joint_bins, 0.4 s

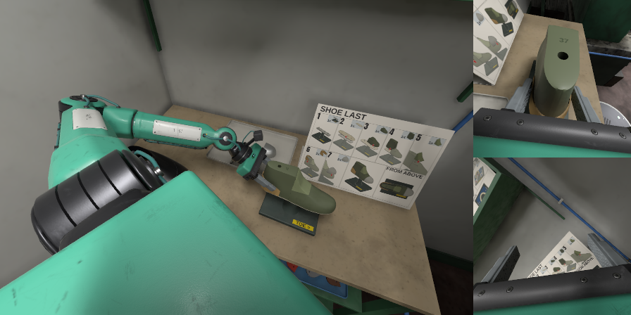R joints 12 31 -3 129 -146 38 48, 606 -242 381, 91 40 7, 34 -67 -66, 110. L joints 7 76 -34 124 -70 28 -57, 450 250 152, 34 -78 -53, -91 -40 0, 62. Torso joints 724. Base. Head 47 49. Camera 105 58 692, 44 48 -76, 73 -68 0

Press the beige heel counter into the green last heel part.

129 128 128 128 128 128 128 255 128 126 127 126 127 128 126 121 128 128 128 128 128 128
